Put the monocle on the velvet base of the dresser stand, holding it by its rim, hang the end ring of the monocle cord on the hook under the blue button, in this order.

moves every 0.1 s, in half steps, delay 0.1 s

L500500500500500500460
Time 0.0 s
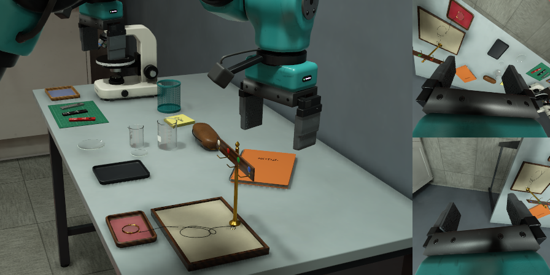C521 R530580459500600500434500575094 L448579574501600501434500575094

L502512495500504500460
L506532489500510500460
L510556483500516500500
L513576475500522500500
L515588470500524500500
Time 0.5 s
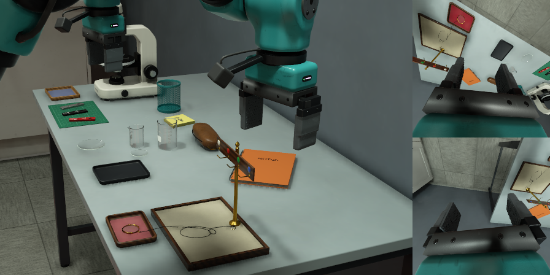C521 R530580459500600500434500575094 L450591571500600501443500582055

L519590468500526500500
L519592468500528500500
L517592469500526500500
L517592469500526500500
L517590469500526500500
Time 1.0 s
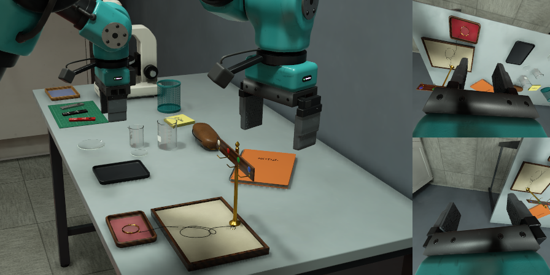C521 R530580459500600500434500575094 L454614563500600500462500593051

L517592469500528500500
L517590469499526498500
L518590471499526498500
L516594472500528500500
L513592475500524500500
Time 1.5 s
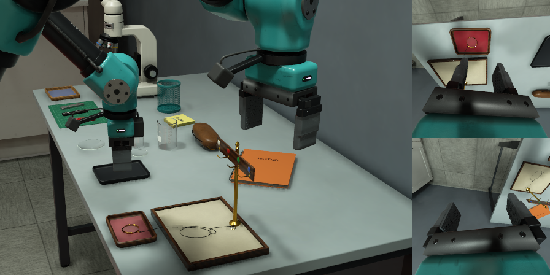C521 R530580459500600500434500575094 L460642554500600500491500600051

L512590478500518500500
L510582483500514500500
L507574486500510500500
L504558490500508500500
L503544492500506500500
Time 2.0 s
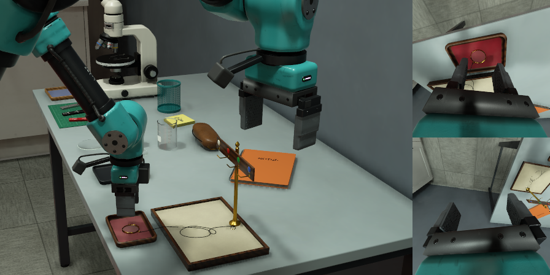C521 R530580459500600500434500575094 L462662549500600500503500600051

L503526497
L502512499
hold
L500500500
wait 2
L500502500500502500500
L500506500
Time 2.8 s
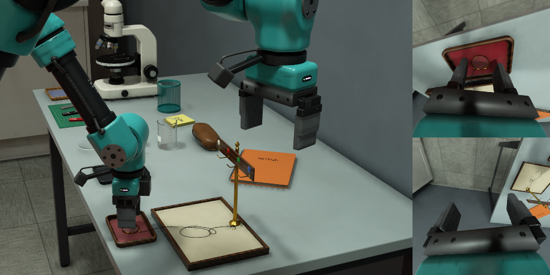C521 R530580459500600500434500575094 L462667548500600500504500600051

L500510500
L499510498
L501510497
L501510497
L500512500
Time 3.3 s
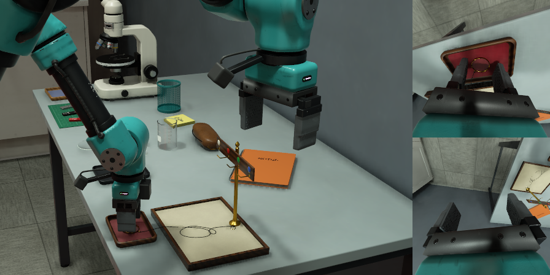C521 R530580459500600500434500575094 L462669548500600500505500600051

L500510500
L500508500
L500506500
L500508500
L499508498
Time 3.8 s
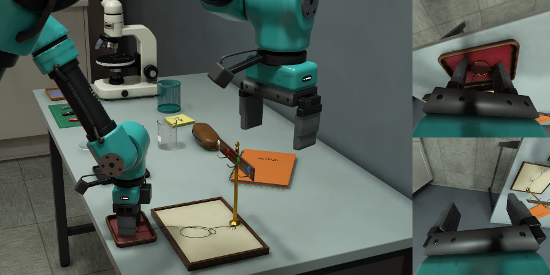C521 R530580459500600500434500575094 L462671548500600500505500600051

L500508500
L500500500
hold
hold
hold
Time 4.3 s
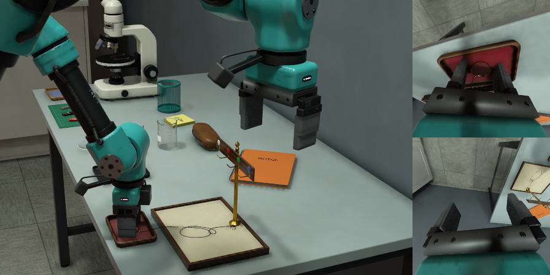C521 R530580459500600500434500575094 L462672548500600500505500600051

hold
hold
L500500500500500500483
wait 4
L500500500500500500496
hold
hold
L500480500
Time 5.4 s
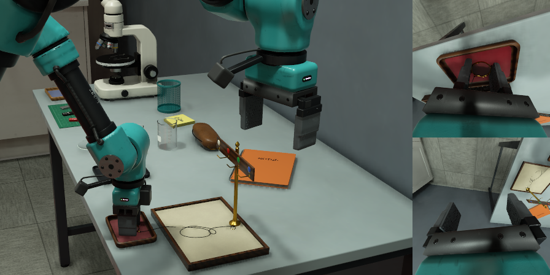C521 R530580459500600500434500575094 L462672548500600500505500600037

L504458500
L522452506500508500500
L540458513500516500500
L556474520500524500500
L569490525500530500500
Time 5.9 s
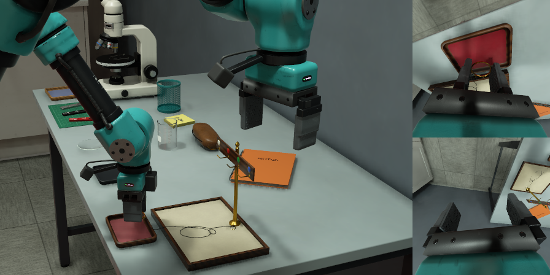C521 R530580459500600500434500575094 L468662550500600500513500599037

L576500527500530500500
L575502525499530498500
L574502526499530498500
L565506525502528499500
L538522523502518499500
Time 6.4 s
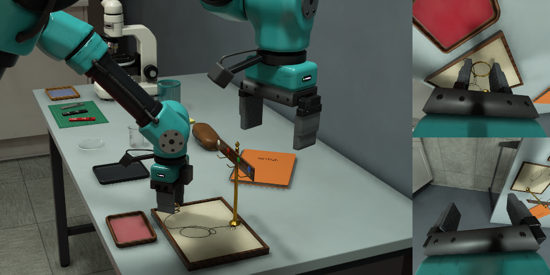C521 R530580459500600500434500575094 L487662556500600499538501592037

L512536523500508500500
L499536518
L497526508
L497514503
L498506501
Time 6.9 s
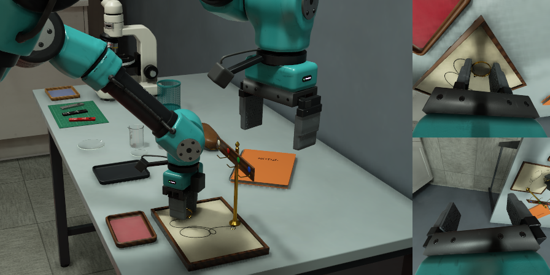C521 R530580459500600500434500575094 L491669561500600500546500589037

hold
hold
L500500500500500500510
L500500500500500500509
hold
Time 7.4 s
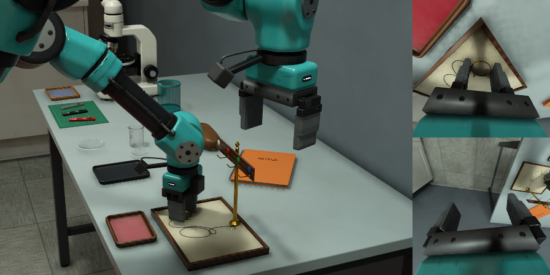C521 R530580459500600500434500575094 L491670561500600500546500589046

hold
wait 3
L500480500
L504462498501498497500
L510464494501486493500
L517482489501474491500
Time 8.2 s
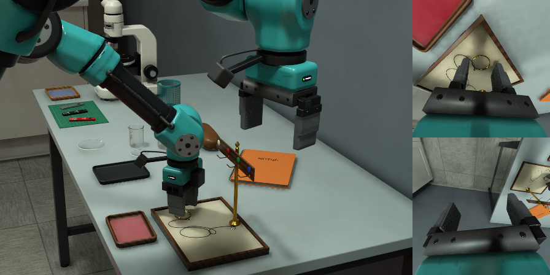C521 R530580459500600500434500575094 L492664560503600500542498591046

L521494487500468489500
L524498484499466487500
L524498484499468487500
L524498484502468488500
L522498486502468488500
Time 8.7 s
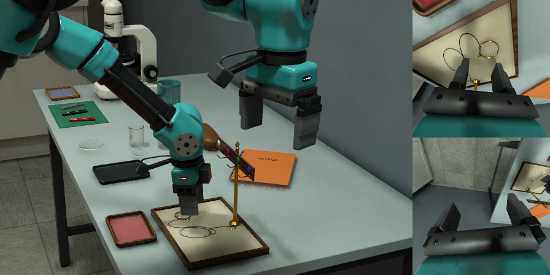C521 R530580459500600500434500575094 L498663556513599503513495599046

L522498486501468487500
L522498486501466487500
L522498486500466489500
L524498485499466487500
L522500486501468487500
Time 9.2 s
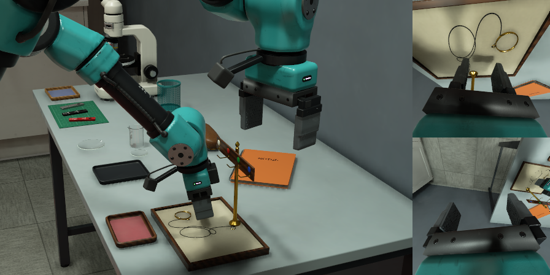C521 R530580459500600500434500575094 L504662552523597509480496598046

L522500486502468488500
L521500489502468488500
L520504492502470488500
L520508496500474489500
L518512501499480492500
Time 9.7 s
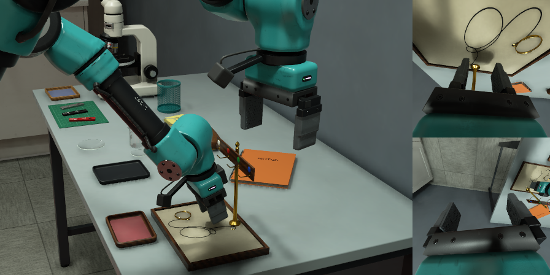C521 R530580459500600500434500575094 L510663549529594517453499588046

L513512505500484494500
L506508504500490496500
L503504503
hold
hold
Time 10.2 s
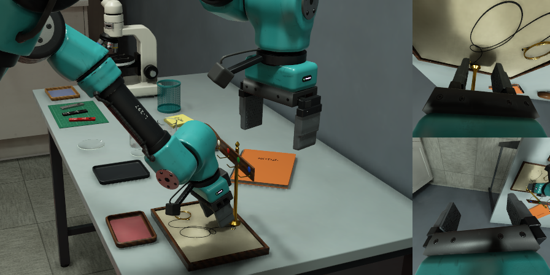C521 R530580459500600500434500575094 L512665550531593519446500584046

hold
L502504499500502500468
L506508498500506500500
L506510498500506500500
L506510500500506500500
L504510500
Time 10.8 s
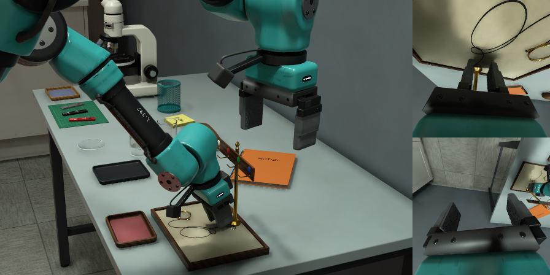C521 R530580459500600500434500575094 L513667550531593518450500587019

L502510499
L500506500
L500504500
hold
hold
L500502500500500500486
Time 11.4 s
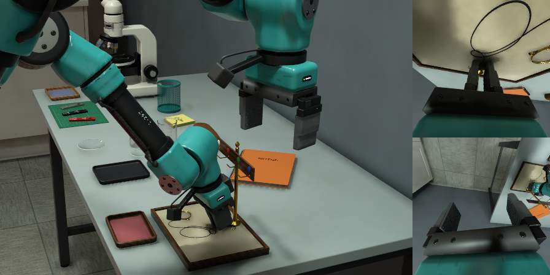C521 R530580459500600500434500575094 L514668550532593518451500587014

hold
hold
hold
R500500500
hold
L497496497
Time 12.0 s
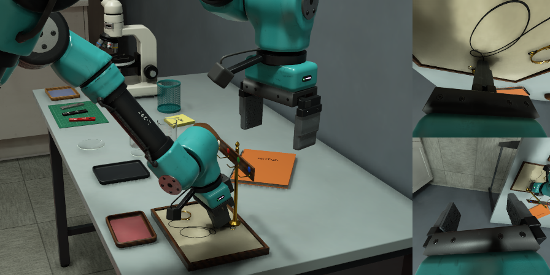C521 R530580459500600500434500575094 L514668550531593518451500587000

L491486495
L487470490501500497500
R500500500 L485456480502502495500
L487444469503502492500
L490442461505504491500
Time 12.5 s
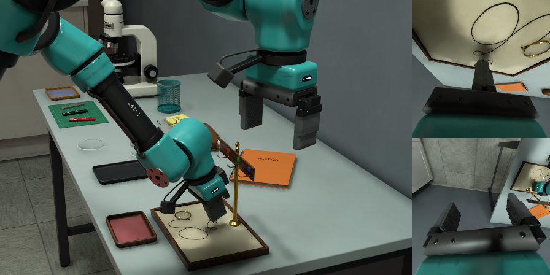C521 R530580459500600500434500575094 L510659545535592519451500587000

L492440456506504489500
L494438455505504487500
L497440458505506487500
L500436459505506487500
L507432465507506486500
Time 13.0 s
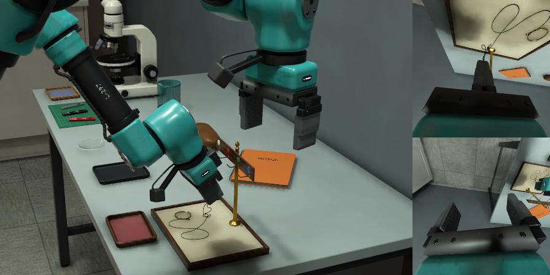C521 R530580459500600500434500575094 L509644534545587522455501589000

L516430472507506486500
L519434479506506484500
L522436484506506484500
L522442491505506487500
L521450498505504491500
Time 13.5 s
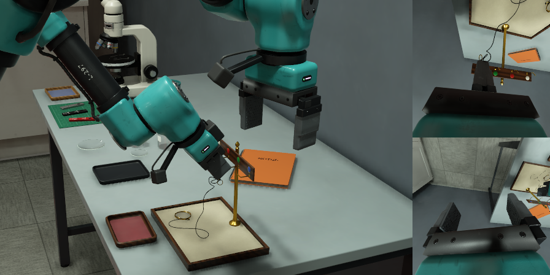C521 R530580459500600500434500575094 L514624527558577525461500592000

L517464504502502495500
L512472504
L508482503501500497500
L503490503
L501496502
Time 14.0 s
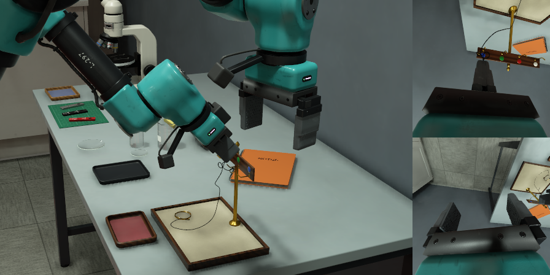C521 R530580459500600500434500575094 L517618528561575525461500592000

hold
hold
hold
hold
hold
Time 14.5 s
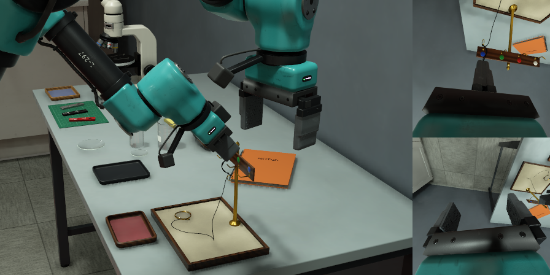C521 R530580459500600500434500575094 L517617528561575525461500592000

hold
hold
hold
hold
hold
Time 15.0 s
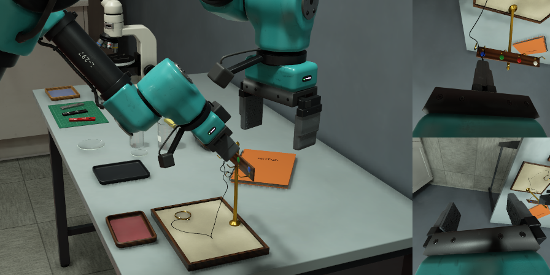C521 R530580459500600500434500575094 L517617528561575525461500592000

hold
hold
hold
hold
hold
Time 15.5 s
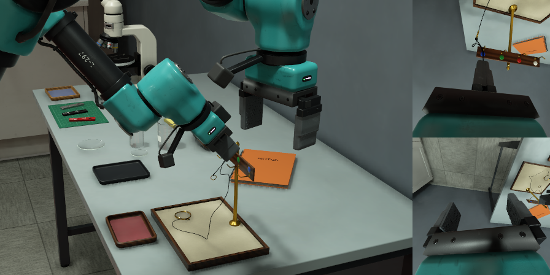C521 R530580459500600500434500575094 L517617528561575525461500592000

hold
hold
hold
hold
hold
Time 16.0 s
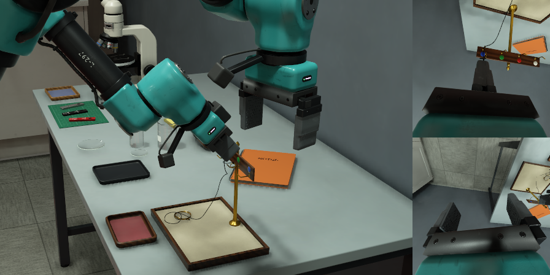C521 R530580459500600500434500575094 L517617528561575525461500592000

hold
hold
hold
hold
hold
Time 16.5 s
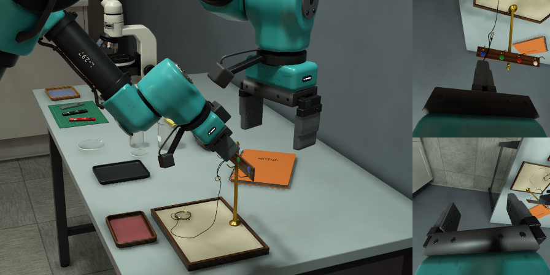C521 R530580459500600500434500575094 L517617528561575525461500592000

hold
hold
hold
hold
hold
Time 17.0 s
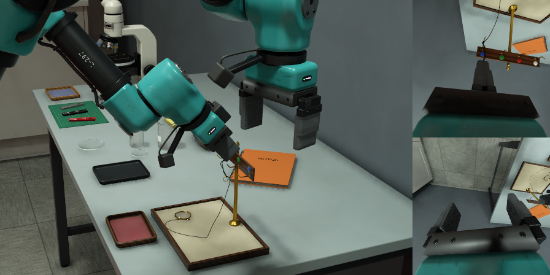C521 R530580459500600500434500575094 L517617528561575525461500592000

hold
hold
hold
hold
hold
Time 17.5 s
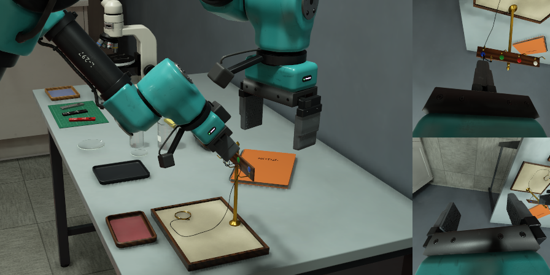C521 R530580459500600500434500575094 L517617528561575525461500592000

hold
hold
hold
hold
hold
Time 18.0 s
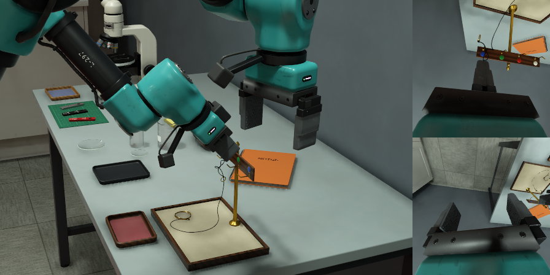C521 R530580459500600500434500575094 L517617528561575525461500592000

hold
hold
hold
hold
hold
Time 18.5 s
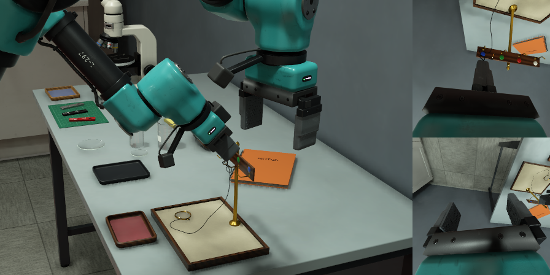C521 R530580459500600500434500575094 L517617528561575525461500592000

hold
hold
hold
hold
hold
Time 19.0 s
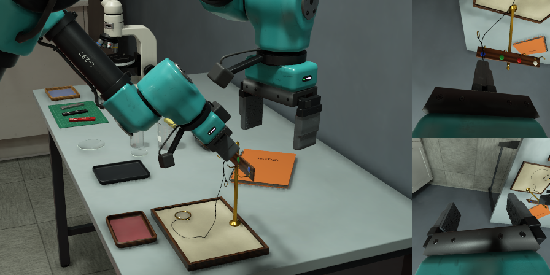C521 R530580459500600500434500575094 L517617528561575525461500592000

hold
hold
hold
hold
hold
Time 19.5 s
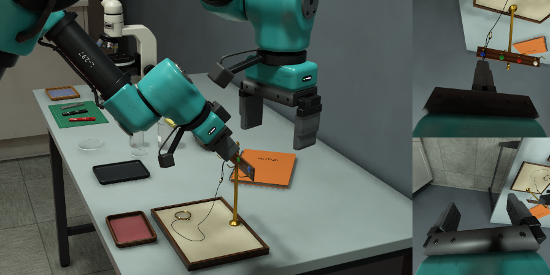C521 R530580459500600500434500575094 L517617528561575525461500592000

hold
hold
hold
hold
hold
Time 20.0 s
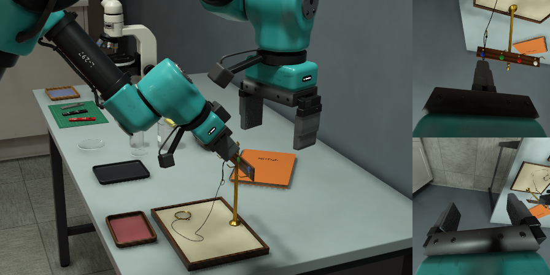C521 R530580459500600500434500575094 L517617528561575525461500592000

hold
hold
hold
hold
hold
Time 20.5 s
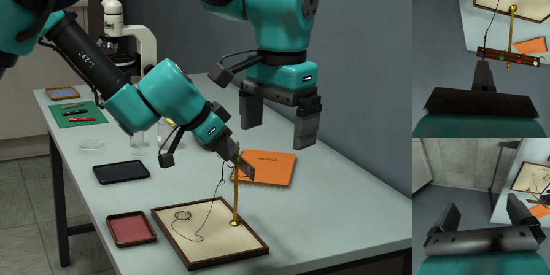C521 R530580459500600500434500575094 L517617528561575525461500592000

hold
hold
hold
hold
hold
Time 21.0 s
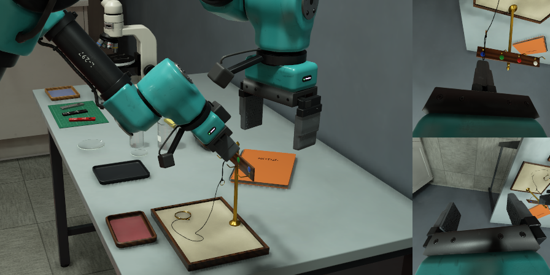C521 R530580459500600500434500575094 L517617528561575525461500592000

hold
hold
hold
hold
hold
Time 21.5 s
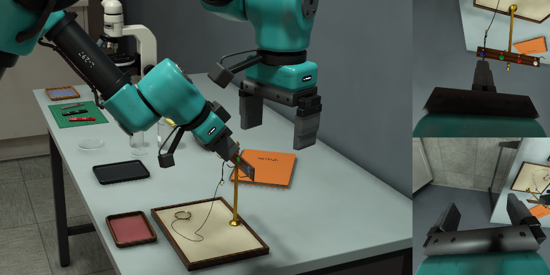C521 R530580459500600500434500575094 L517617528561575525461500592000

hold
hold
hold
hold
hold
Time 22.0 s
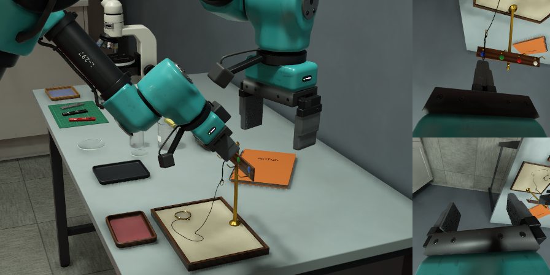C521 R530580459500600500434500575094 L517617528561575525461500592000

hold
hold
hold
hold
L503500503
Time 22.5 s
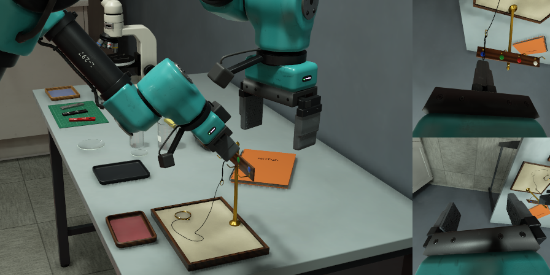C521 R530580459500600500434500575094 L517617528561575525461500592000

L506498508
L507496512
L508494514
L511494515
L511492515
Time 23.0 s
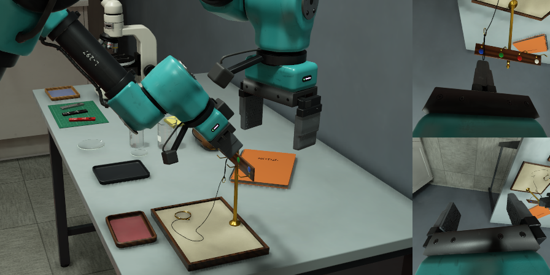C521 R530580459500600500434500575094 L519616531561575525461500592000

L507494512
L506496510
L506496508
L505498507
L502498504
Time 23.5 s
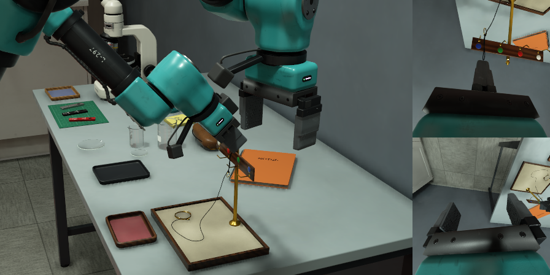C521 R530580459500600500434500575094 L521615534561575525461500592000

L501500502
hold
hold
hold
hold
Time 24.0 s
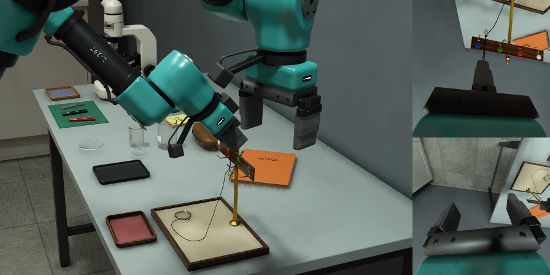C521 R530580459500600500434500575094 L521615534561575525461500592000

hold
hold
hold
hold
hold
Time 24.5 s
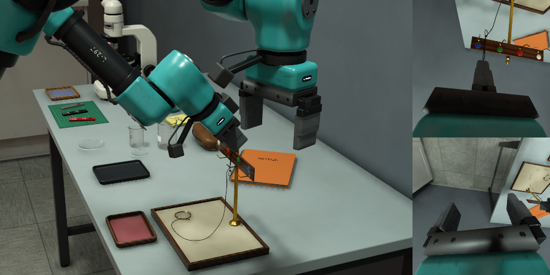C521 R530580459500600500434500575094 L521615534561575525461500592000

hold
hold
hold
hold
hold
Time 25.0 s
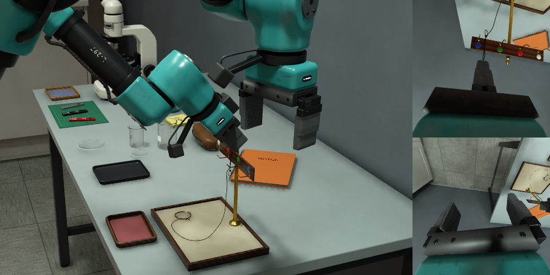C521 R530580459500600500434500575094 L521615534561575525461500592000

hold
hold
hold
hold
hold
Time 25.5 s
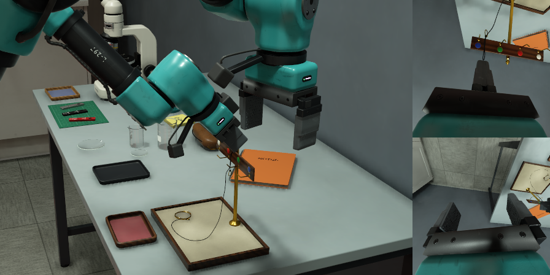C521 R530580459500600500434500575094 L521615534561575525461500592000

hold
hold
hold
L506498500
L514498496
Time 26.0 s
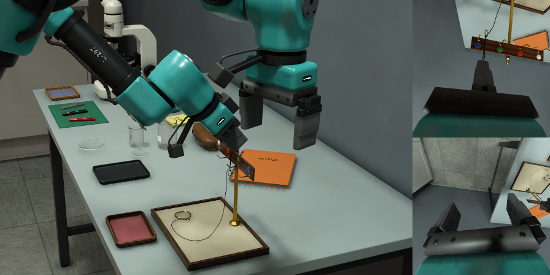C521 R530580459500600500434500575094 L521615534561575525461500592000

L517498495
L516500496
L516500498
L516500498
L514504498
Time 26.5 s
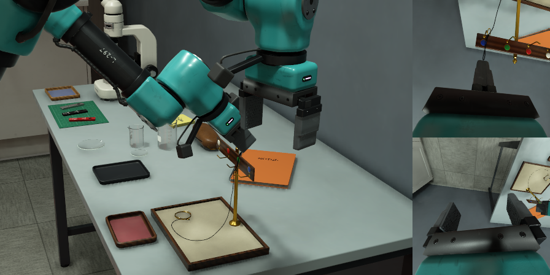C521 R530580459500600500434500575094 L526615533561575525461500592000

L512510502
L507514506
L501514508
L498512510
L494510511
